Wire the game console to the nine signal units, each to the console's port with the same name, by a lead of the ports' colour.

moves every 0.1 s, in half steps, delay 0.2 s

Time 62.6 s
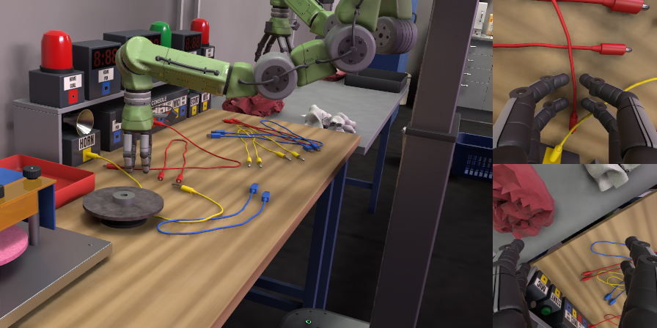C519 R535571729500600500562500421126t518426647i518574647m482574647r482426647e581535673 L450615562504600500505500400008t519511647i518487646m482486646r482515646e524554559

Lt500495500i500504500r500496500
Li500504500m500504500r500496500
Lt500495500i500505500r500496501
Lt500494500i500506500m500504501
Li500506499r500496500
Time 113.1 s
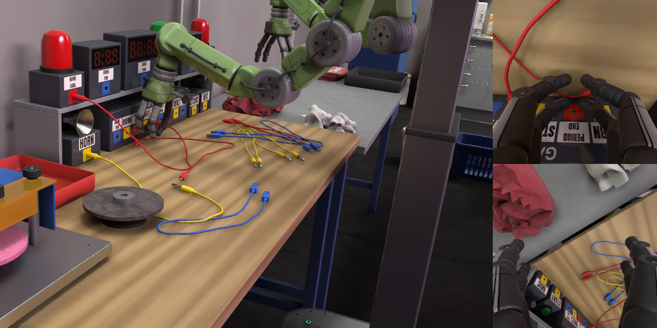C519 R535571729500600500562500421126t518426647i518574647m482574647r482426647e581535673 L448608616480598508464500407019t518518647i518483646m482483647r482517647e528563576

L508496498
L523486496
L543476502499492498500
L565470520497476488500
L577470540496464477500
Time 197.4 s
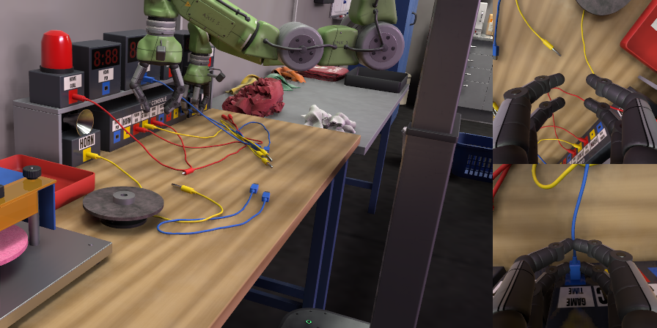C519 R472608680495600501463498407000t519493644i518504643m482512646r482487646e550553661 L461574544500600500401500486027t519522647i518479646m482479646r482521646e534537553

R504498500t500514492i500480488m500471484r500529484
R502498499t500499499i500500499m500491496r500509496
R504496500t500488502i500515503m500507500r500494500
R506494499t500487502i500518504m500509501r500492501
R506498499t500487503i500520504m500510501r500491501
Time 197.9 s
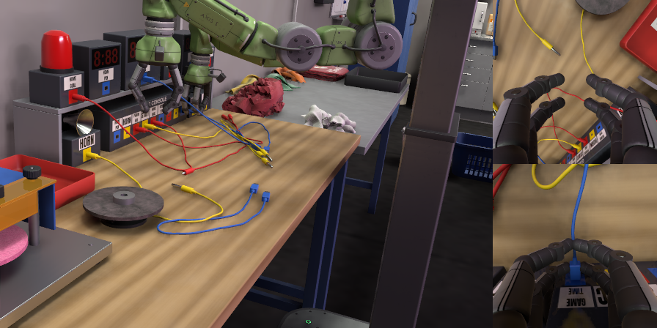C519 R472608680494600501463498407000t519490645i518505643m482513646r482486646e551554661 L461574544500600500401500486027t519522647i518479646m482479646r482521646e534537553

R504502500t500495501i500509502m500506501r500494501
Ri500502500m500502500r500498500
R501500502
R498500501m500499500r500501500
R498498501
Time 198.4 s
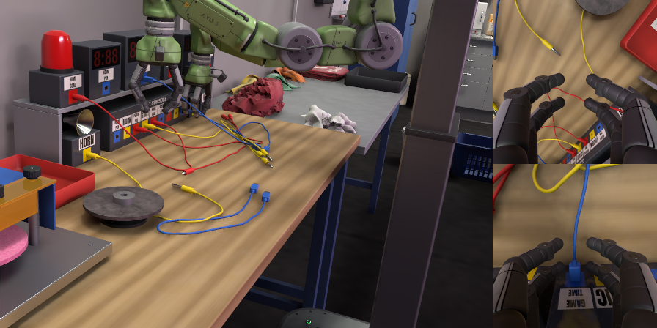C519 R473608680494600501463498407028t519478647i518523647m482522647r482478647e551554661 L461574544500600500401500486027t519522647i518479646m482479646r482521646e534537553

R503496501
R509490499t500502500i500498500m500498500r500502500
R521482497t500507498i500490497m500490497r500510497
R537472496500506500500t500502500i500498500m500499500r500502500
R559462509501528497500
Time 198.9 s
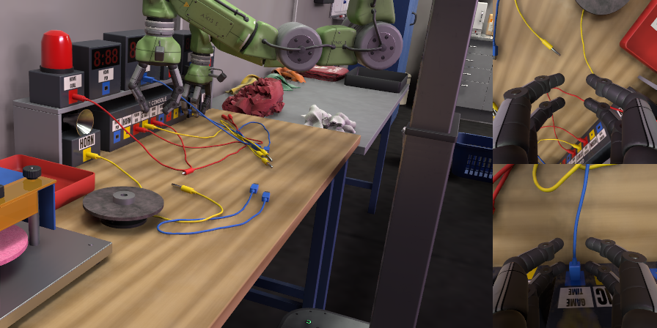C519 R473607680494600501463498407026t519479647i518521647m482521647r482479647e553554661 L461574544500600500401500486027t519522647i518479646m482479646r482521646e534537553

R575460525499550494500
R577474547496562493500
R571494565496564493500
R558518570496562493500
R545536564496554493500
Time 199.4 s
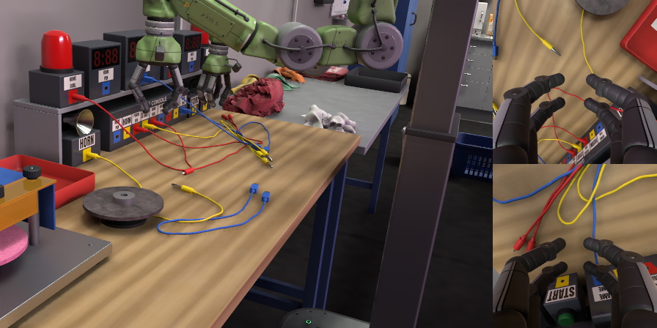C519 R492599688498600500427499431022t519481647i518519646m482520647r482481647e563557662 L461574544500600500401500486027t519522647i518479646m482479646r482521646e534537553

R527538542498534497500
R514532520499514498500
R506518506500504500500
hold
hold
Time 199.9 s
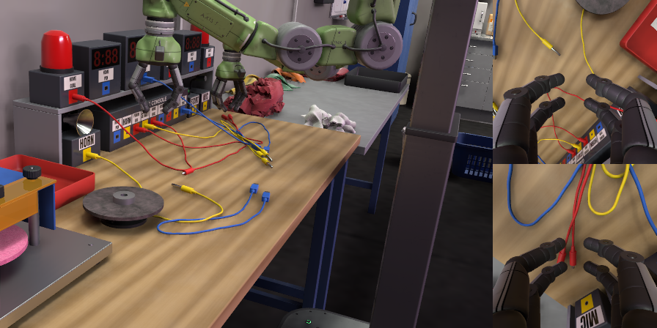C519 R499608698501600498411500454022t519481647i518519646m482520647r482481647e566561665 L461574544500600500401500486027t519522647i518479646m482479646r482521646e534537553

hold
R496504505496500498500
R491510508492502495500
R490516511492502495500
R492518510494502497500
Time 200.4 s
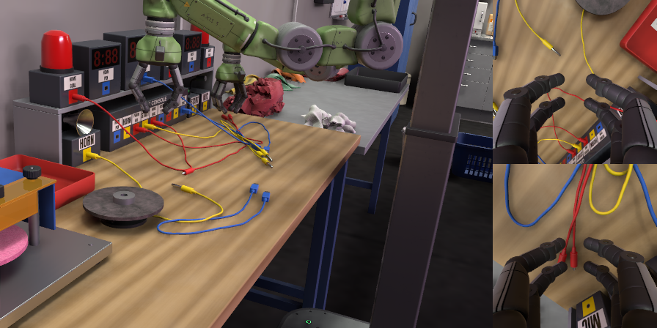C519 R498609698502600495411500454022t519481647i518519646m482520647r482481647e564560667 L461574544500600500401500486027t519522647i518479646m482479646r482521646e534537553

R496518505496502498500
R501514502
R507506500
R511502503r500499500
R515500505
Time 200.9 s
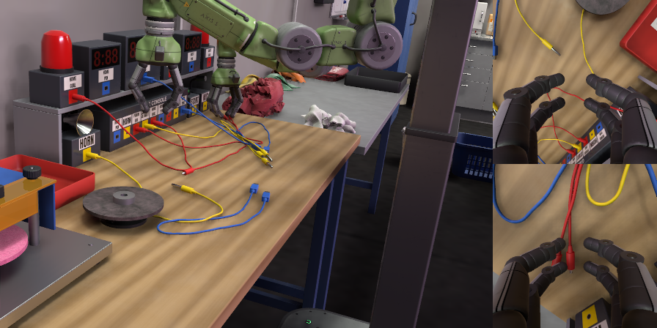C519 R496613700504600492411501455022t519481647i518519646m482520647r482482646e562559669 L461574544500600500401500486027t519522647i518479646m482479646r482521646e534537553

R515502505r500497501
R509508504r500496501
R504512500r500495502
R507510489r500493502
R512508481t500503500i500498500m500497500r500498502
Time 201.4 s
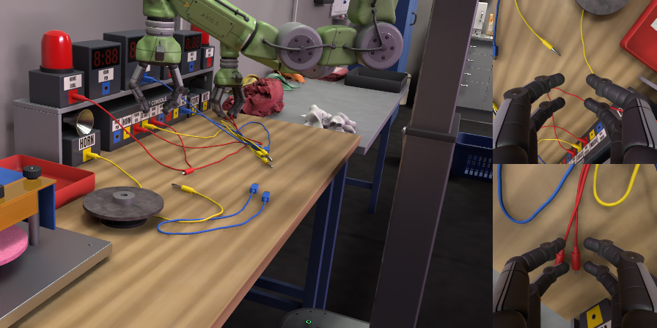C519 R498613701504600493411500455022t519481647i518519646m482520647r482485645e563560669 L461574544500600500401500486027t519522647i518479646m482479646r482521646e534537553

R508504486498500501500t500505500i500495500m500495500r500504500
R504508491t500505500
R502510496t500505500i500495500m500495500r500505500
R502512496t500504500i500495500m500496500r500505500
Rm500496500
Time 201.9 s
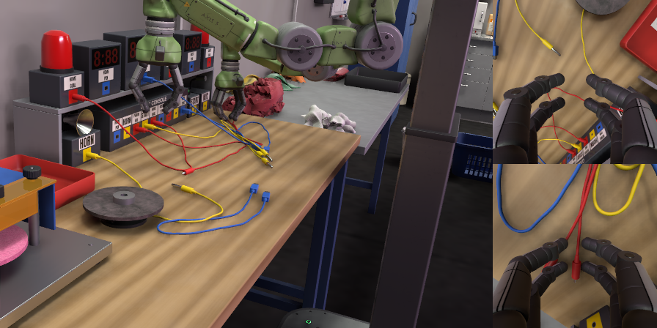C519 R499614698504600493410500455014t519485647i518515647m482516646r482482646e565561667 L462574544499600500401500486027t519522647i518479646m482479646r482521646e534537553

R503514498r500505500
Rr500504500
Rt500504498i500495498m500496498r500505498
Rt500509496i500488495m500489496r500511496
R503514498t500513494i500483492m500483493r500517493
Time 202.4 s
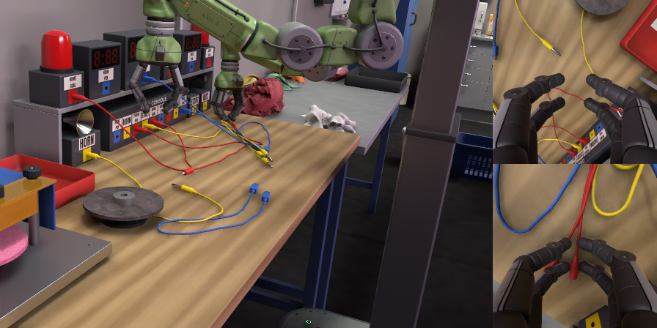C519 R499614698503600493410500455007t519489647i518511647m482513646r482485646e565561667 L461574544499600500401500486027t519522647i518479646m482479646r482521646e534537553

hold
R506512499
hold
Rm500485494
hold
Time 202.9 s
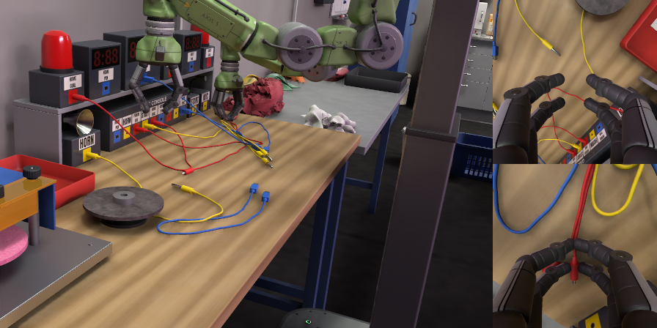C519 R499615698503600493411500455000t519494644i518505644m482510645r482487645e565561667 L461574544500600500401500486027t519522647i518479646m482479646r482521646e534537553

hold
R504494495
R502472487498498497500
R492446467500484500500i500488494
R482434443504468502500r500516493
R476448421505458504500
R476468428504464502500
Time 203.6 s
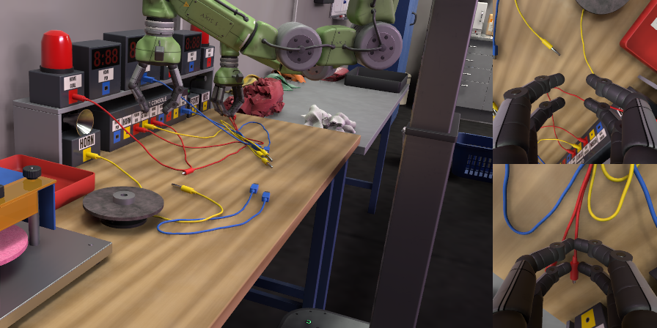C519 R498608693504600493414500448000t519494644i518505644m482510645r482488645e564559664 L461574544500600500401500486027t519522647i518479646m482479646r482521646e534537553

R488488463501482502500
hold
hold
R502498503500500500500t500504498i500494497m500490496r500510496
Rt500498501i500502501m500498500r500502500
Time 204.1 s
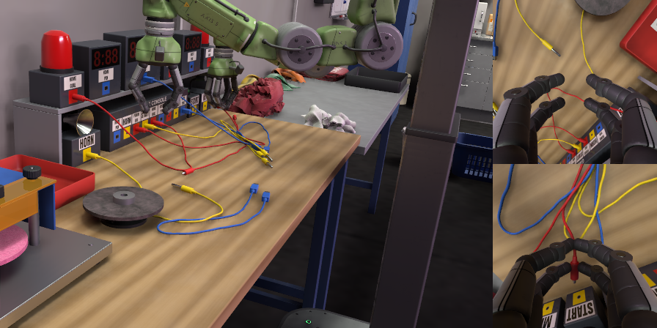C519 R493602681503600497427500432000t519494644i518505644m482511645r482488645e563557661 L461574544500600500401500486027t519522647i518479646m482479646r482521646e534537553

R504498500
Rm500497499r500503499
Rt500503499i500496498m500492497r500508497
Rt500508496i500489495m500486494r500514494
Rt500510495i500487493m500483492r500517492
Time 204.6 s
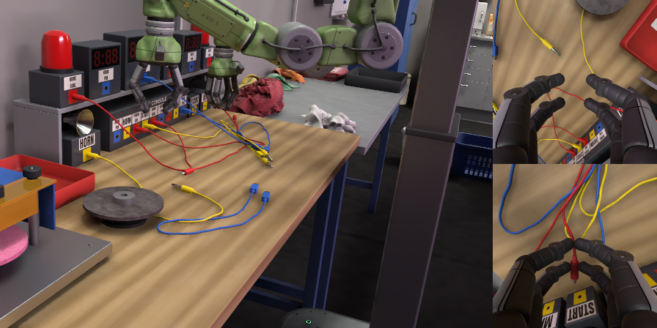C519 R494602682504600497427501432000t519492645i518507645m482512646r482487646e563557661 L461574544500600500401500486027t519522647i518479646m482479646r482521646e534537553

R511506522497512499500t500504498i500494497m500490495r500510496
R520512549496526498500t500498501i500502501m500498499r500502500
R509504520497510499500r500502499
R487486459502478503500t500499500m500497499
R469482416506456506500t500503498i500496498m500493497r500507497
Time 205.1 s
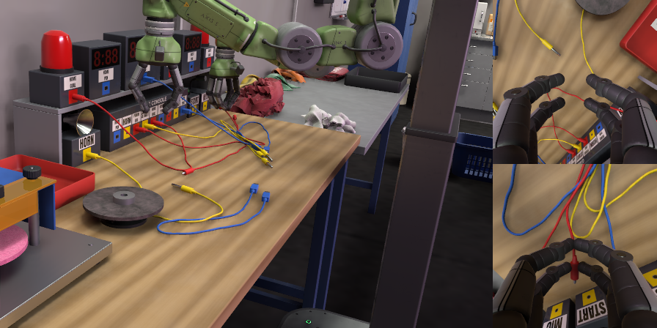C519 R495603687504600494421500439000t519492645i518507645m482511646r482487646e563558663 L461574544500600500401500486027t519522647i518479646m482479646r482521646e534537553

R462488404506450506500t500508496i500489495m500486494r500514494
R455500408504452507500t500509496i500487494m500484493r500517493
R452510415503452505500t500504498i500494497m500490496r500510496
R444520429501460506500t500498501i500502501m500498500r500502500
R437530444501470506500
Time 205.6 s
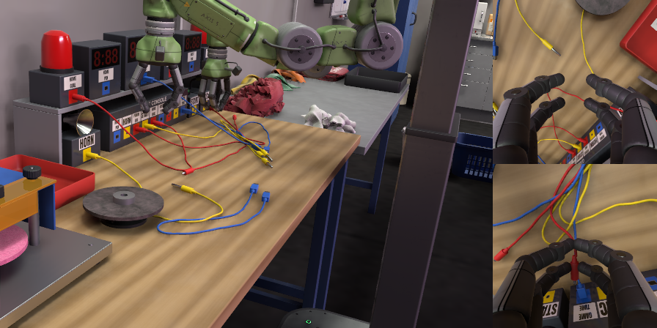C519 R485602666501600500450500414000t519494644i518505644m482510645r482488645e558557654 L461574544500600500401500486027t519522647i518479646m482479646r482521646e534537553

R446528467500482504500m500497499r500503499
R461520488t500503499i500496498m500493497r500507497
R480512502t500508497i500489495m500486494r500514494
Rt500510495i500487493m500484492r500516492
Rt500504498i500494497m500490496r500510496
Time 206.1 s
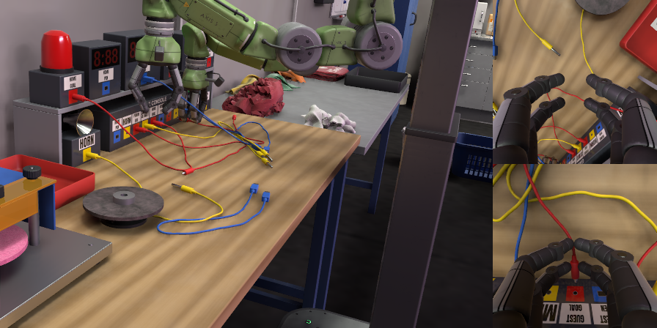C519 R471608656499600501467501405000t519492645i518506645m482511646r482487646e549554651 L461574544500600500401500486027t519522647i518479646m482479646r482521646e534537553

Rt500498500i500502501m500498499r500502499
hold
hold
Rt500503499i500496498m500492497r500508497
Rt500508496i500489494m500486493r500514494
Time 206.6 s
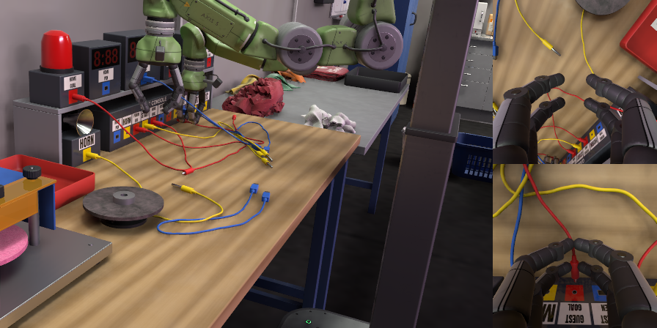C519 R471609656498600501467500406000t519491645i518507645m482511646r482487646e549555651 L461574544500600500401500486027t519522647i518479646m482479646r482521646e534537553

R503498501t500510496i500487493m500484492r500516493
Rt500507497i500490496m500487494r500513495
R495496503500504500500t500499500i500501500m500502501r500498501
R484492505498514501500t500496502i500505503m500505503r500495503
R480492505498514501500t500499502i500502503m500502503r500498503
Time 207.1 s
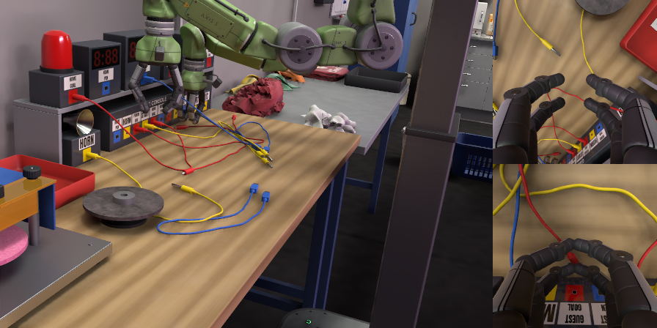C519 R470609656498600501466500406000t519493644i518505644m482505643r482493644e549554651 L461574544500600500401500486027t519522647i518479646m482479646r482521646e534537553

R482494506t500500501
R488498507t500502501i500498501m500498501r500502501
R493498504t500503500i500497500m500496500r500504500
R498498504501500502500t500503500i500497500r500505500
R499494503503500505500t500503498i500494497m500495498r500505498
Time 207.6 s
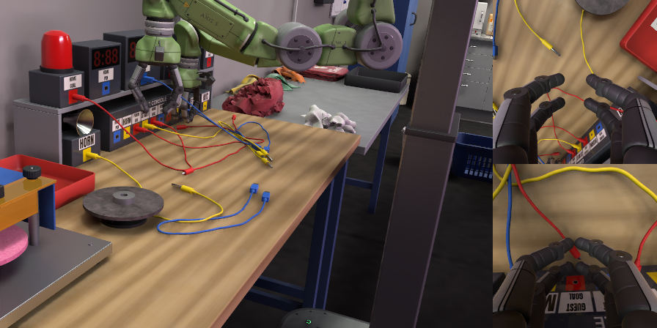C519 R466608658498600500460499408000t519492646i518508647m482507646r482491647e544551652 L461574544500600500401500486027t519522647i518479646m482479646r482521646e534537553

R501494502t500508496i500486493m500488494r500512494
Rt500507497i500488494m500490495r500510495
R503498501t500503499i500494498m500495498r500505498
Rr500504498
Ri500495498m500496498
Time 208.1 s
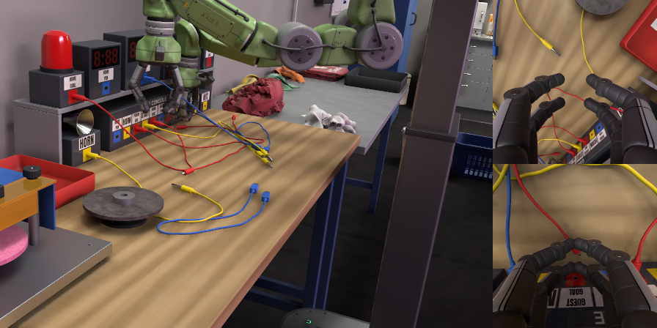C519 R465607658496600502460500408000t519493646i518506647m482506646r482493646e545552652 L461574544500600500401500486027t519522647i518479646m482479646r482521646e534537553

Rt500500499i500497498m500498499r500502499
Rt500494500i500505500m500505500r500495500
Rt500488500i500513500m500512500r500488500
Rt500488500i500515500m500514500r500487500
R501500502i500511500
hold
R503498501m500502500r500499500
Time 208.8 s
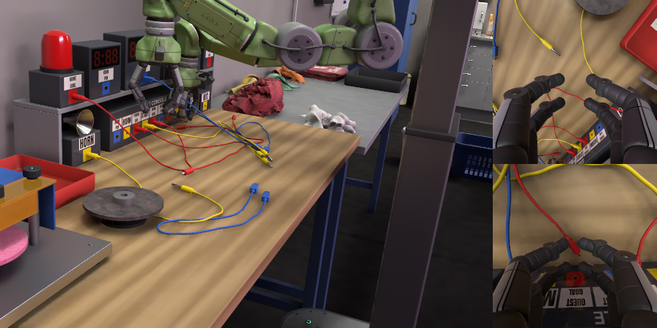C519 R465607658496600502460500408022t519481646i518518646m482518646r482482646e545552652 L461574544500600500401500486027t519522647i518479646m482479646r482521646e534537553

Ri500500501
Rt500501500i500499500m500499500
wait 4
R504498500
R516492495
R530486492
R546478484499500503500
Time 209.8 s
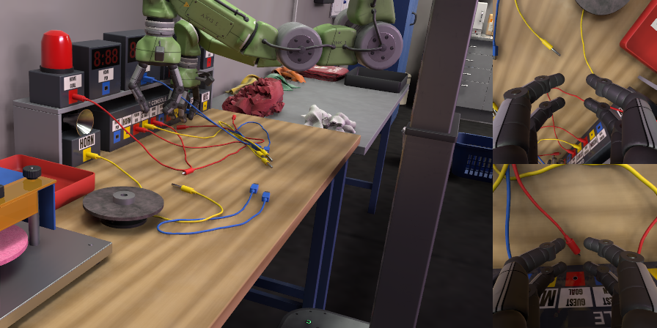C519 R466607657496600502460500408023t519481646i518519647m482519646r482480646e546553652 L461574544500600500401500486027t519522647i518479646m482479646r482521646e534537553

R556474481
R548478483
R532486491
R516494495
hold
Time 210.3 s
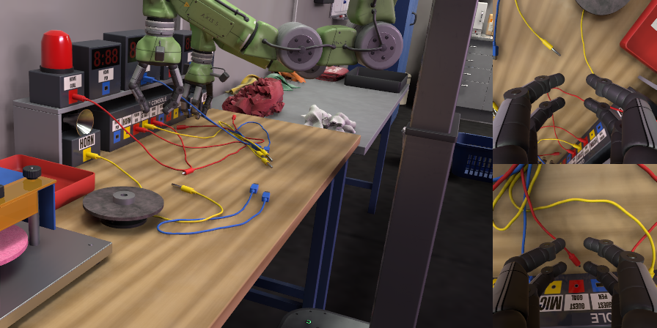C519 R477602653494600502460499408023t519481646i518519647m482519646r482480646e556557650 L461574544500600500401500486027t519522647i518479646m482479646r482521646e534537553

hold
hold
R496494509499494498500
R488494514501484497500
R477502520500466496500
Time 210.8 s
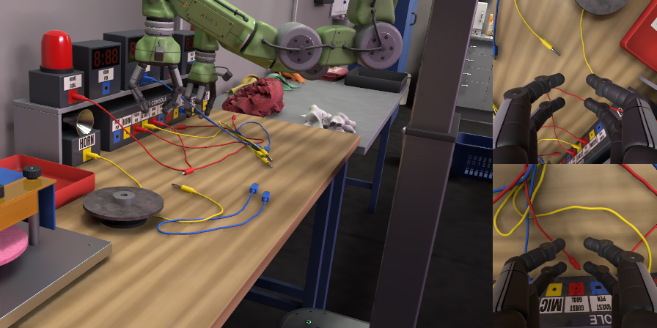C519 R477601653495600501461499408023t519481646i518519647m482519646r482480646e555557650 L461574544500600500401500486027t519522647i518479646m482479646r482521646e534537553

R473512525499450494500
R477518523498446492500
R482522517500450493500
R490522511501464497500
R498518504500480500500
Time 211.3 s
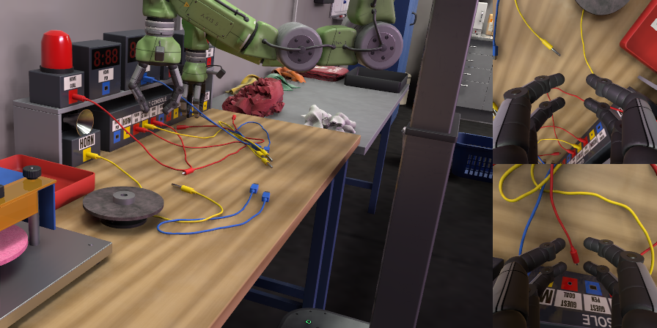C519 R471605659502600500502500400023t519481646i518519647m482519646r482480646e547551653 L461574544500600500401500486027t519522647i518479646m482479646r482521646e534537553

R503510501500492500500
R503500501
hold
hold
R505516501501504502500
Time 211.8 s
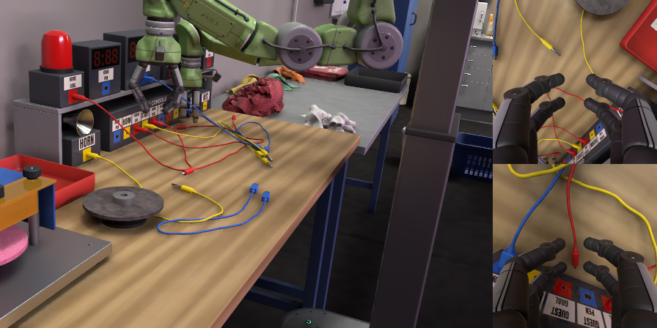C519 R470607659502600500512500401023t519481646i518519647m482519646r482480646e546551653 L461574544500600500401500486027t519522647i518479646m482479646r482521646e534537553

R508532502501506502500t500502500i500497500m500498500r500502500
R510532501t500504500i500495500m500496500r500504500
R505524501r500504500
R503520501t500504500i500495500m500496500r500504500
R503516501500502500500t500504500i500495500m500496500r500504500
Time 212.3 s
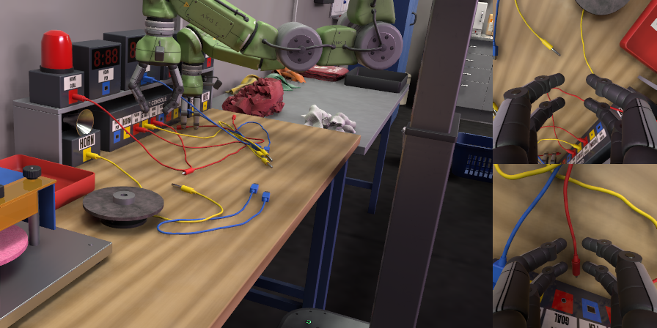C519 R471615660502600501509500400015t519484646i518515647m482516646r482484646e547553653 L461574544500600500401500486027t519522647i518479646m482479646r482521646e534537553

R504514500r500504500
R505514501t500503500m500496500
Rt500501500i500498500m500499500r500502500
Rt500504498i500492497m500493497r500507497
Rt500508497i500486494m500487495r500513495
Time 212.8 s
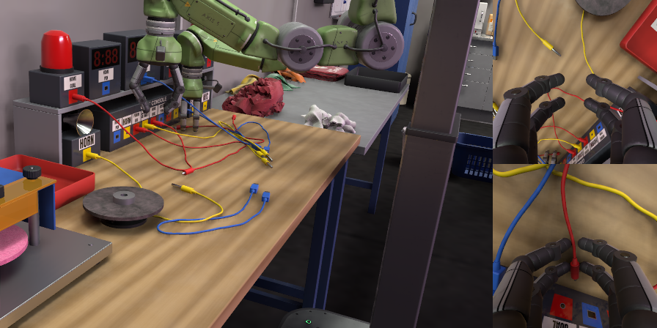C519 R471615659501600501508500400007t519489646i518512646m482513646r482486646e547554653 L462574543499600500401499486027t519522647i518479646m482479646r482521646e534537553

Rt500507497m500488495
R505512501t500508496i500488494m500485494r500516494
Ri500488494m500484494r500516494
hold
Rt500507497
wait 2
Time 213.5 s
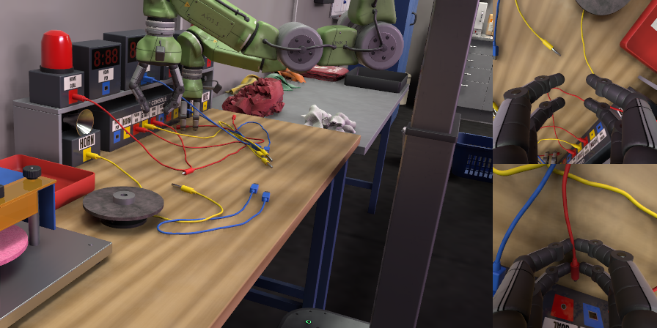C519 R471615660501600501508501400000t519493644i518505644m482511645r482488645e547554653 L461574544499600500401500486027t519522647i518479646m482479646r482521646e534537553

R511496498499504498500
R519476496499510498500
R526448489500530500500
R530436484500548504500r500516493
R516464484500556504500
R496500486500552504500
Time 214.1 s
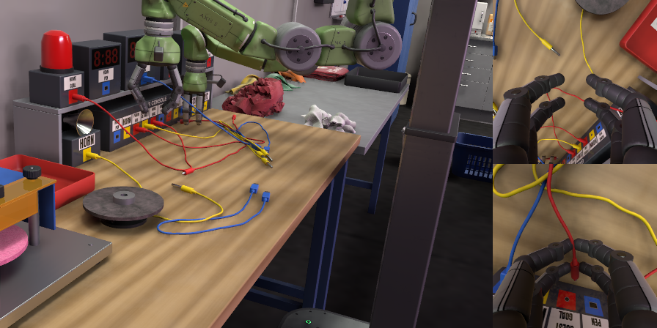C519 R475607657499600500488500401000t519493644i518505644m482511645r482488645e552555652 L461574544500600500401500486027t519522647i518479646m482479646r482521646e534537553

R479514496501532502500
R474512504500512500500
R482506506
hold
hold
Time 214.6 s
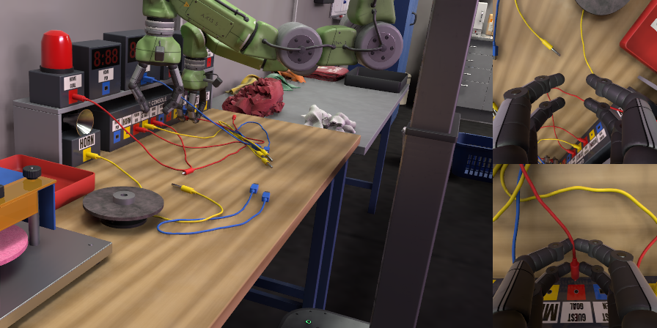C519 R471609656498600501463500407000t519493644i518505644m482511645r482488645e549555651 L461574544500600500401500486027t519522647i518479646m482479646r482521646e534537553

hold
hold
hold
hold
R493498504503500510500
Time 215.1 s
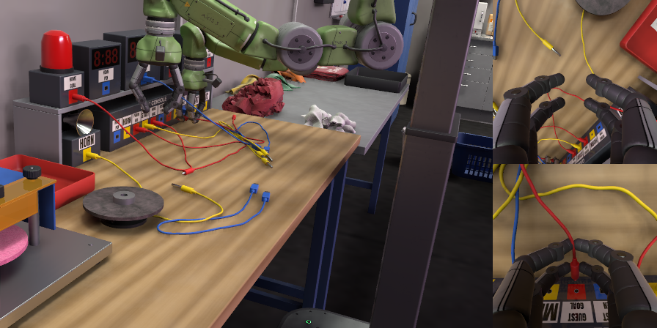C519 R471608656498600501463500407000t519493644i518505644m482511645r482488645e549555651 L461574544500600500401500486027t519522647i518479646m482479646r482521646e534537553

R487498505506500518500
R487498505
R489498504
R490498506501500502500
R493500504
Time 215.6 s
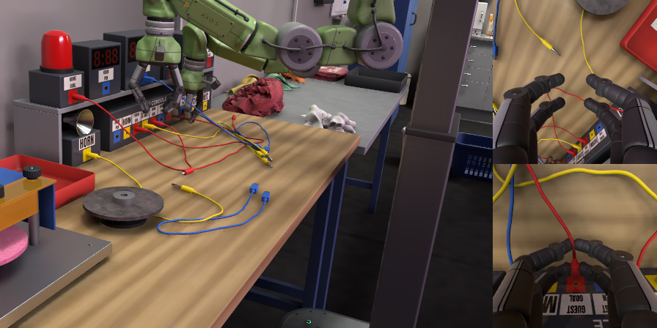C519 R467608657490599504463500407000t519493644i518505644m482511645r482488645e550556651 L461574544500600500401500486027t519522647i518479646m482479646r482521646e534537553

R495498503
hold
R501498502
hold
hold
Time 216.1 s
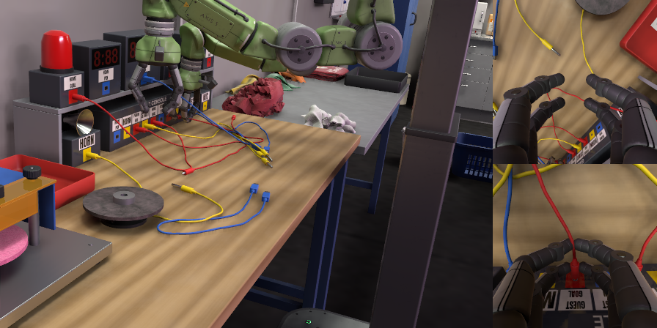C519 R466608658490599504463500407000t519493644i518505644m482511645r482488645e549555651 L461574544500600500401500486027t519522647i518479646m482479646r482521646e534537553

hold
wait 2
R499498503t500510495i500484491m500480490r500521490
R498498504t500520489i500471481m500467480r500534480
R496498505t500525484i500464474m500460472r500541472
R493498504i500465474
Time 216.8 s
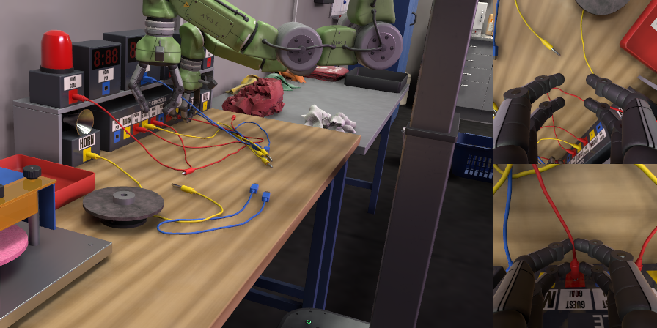C519 R465608658490599504463500407000t519493644i518505643m482511645r482488645e548555651 L461574544500600500401500486027t519522647i518479646m482479646r482521646e534537553

R489496504t500525484m500459471r500540472
R487494505i500464474
R490494506
hold
hold
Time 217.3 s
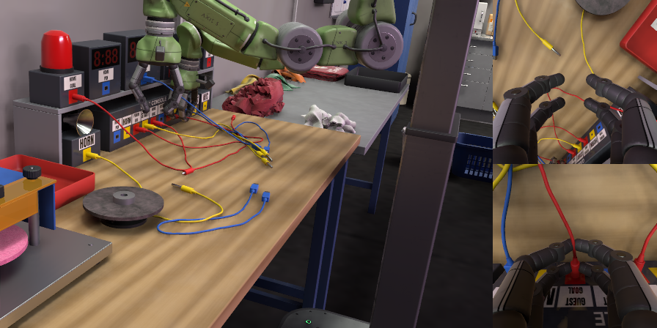C519 R463608659491599504463500407000t518494643i518505643m482511645r482489645e546554652 L461574544499600500401500486027t519522647i518479646m482479646r482521646e534537553

hold
R501496502
R507498500
R506498499
R506498499i500465474m500460472
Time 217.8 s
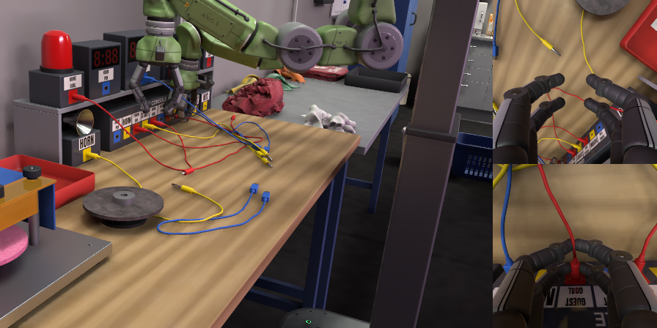C519 R464608659490599504463500407000t518494643i518505643m482511645r482489645e547554652 L461574544500600500401500486027t519522647i518479646m482479646r482521646e534537553

R504498500t500516491i500475484m500469482r500531482
R503498501t500500499i500496497m500490495r500510495
R504496500t500488503i500513503m500507501r500494501
R506494499t500486503i500517504m500509501r500491501
R506496499t500487503i500519504m500509501r500491501
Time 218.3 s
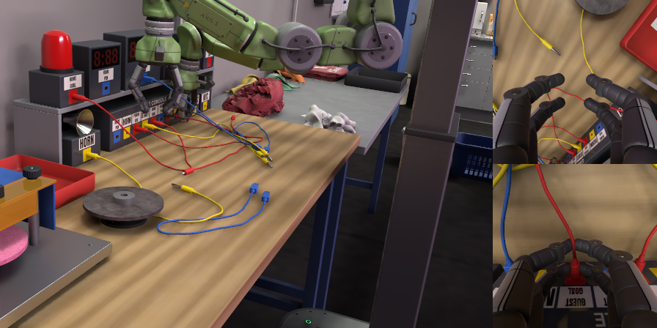C519 R464608659490599504463500407000t518493643i518504643m482512645r482488645e547554652 L461574544500600500401500486027t519522647i518479646m482479646r482521646e534537553

R503500501t500495501i500509502m500506501r500494501
Ri500502501m500502501r500498501
Ri500498500
R501500502m500499500r500501500
R499500503
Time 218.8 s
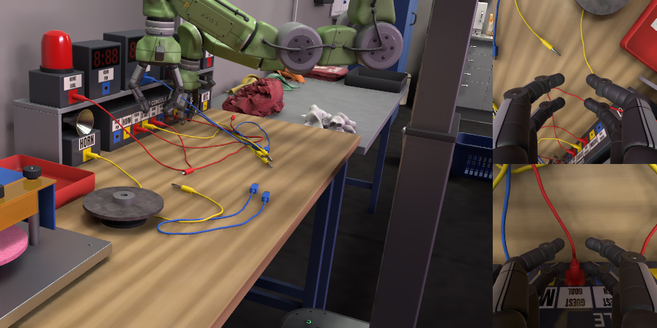C519 R464608658490599504463500407025t518480647i518521647m482521647r482479647e547554652 L461574544500600500401500486027t519522647i518479646m482479646r482521646e534537553

R503496501
R509490499
R519480493
R533466485500496500500
R550456470499482498500
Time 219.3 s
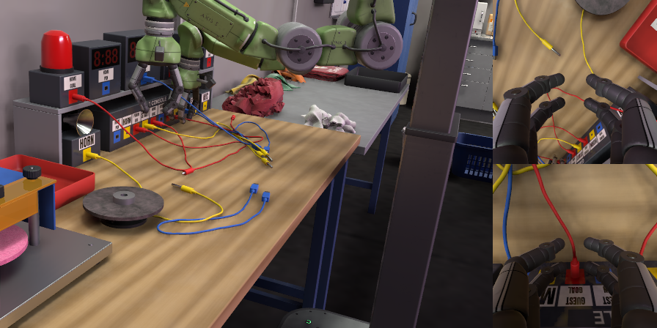C519 R465606658490599504463500407024t518480647i518520647m482520647r482480647e549555651 L461574544500600500401500486027t519522647i518479646m482479646r482521646e534537553

R563454458499466498500
R566460451500446496500
R565470450500432496500
R563478449500426493500
R563482446500426493500
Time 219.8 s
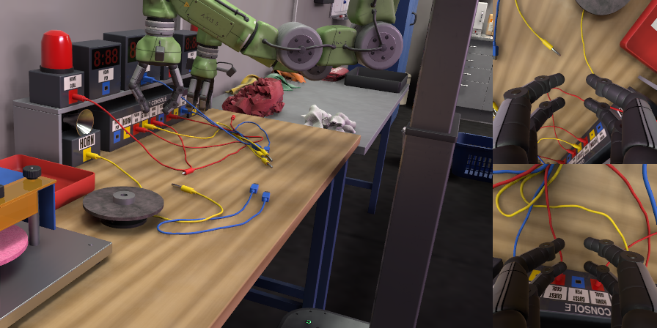C519 R480596647490599500500500400024t518480647i518520647m482520647r482480647e560557648 L461574544500600500401500486027t519522647i518479646m482479646r482521646e534537553

R562486444501424495500
R561490443501424495500
R561494443501426495500
R562498440502426496500
R562502440502426496500
